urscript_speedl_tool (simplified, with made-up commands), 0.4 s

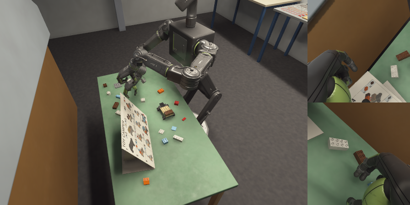R -222 950 1074, -1 100 -1, -92 -1 -38, 42, tips 15 18 124, 23 75 125, 7 75 126, -10 40 66, -21 39 59. L -196 693 894, 0 100 0, 100 0 -5, 40, tips 15 -9 115, 15 -85 117, 7 -44 74, -10 -40 66, -21 -39 60. Base. Camera 1773, -3 69 72, 100 5 0

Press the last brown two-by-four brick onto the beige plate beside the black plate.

right: speedl(in_tool([-0.041, 0.243, 0.047, 0.00, 0.00, 1.17]), a=5)
right: rq_move(144)
right: set_thumb([0.000, 0.000, 0.000])
right: set_index([0.000, 0.000, 0.000])
right: set_middle([0.000, 0.000, 0.000])
right: set_ring([0.000, 0.000, 0.000])
right: set_little([0.000, 0.000, 0.000])
left: speedl(in_tool([-0.001, 0.000, 0.000, 0.00, 0.00, 0.00]), a=5)
left: rq_move(148)
left: set_thumb([0.000, 0.000, 0.000])
left: set_index([0.000, 0.000, 0.000])
left: set_middle([0.000, 0.000, 0.000])
left: set_ring([0.000, 0.000, 0.000])
left: set_little([0.000, 0.000, 0.000])
set_base([0.000, 0.000, 0.000])
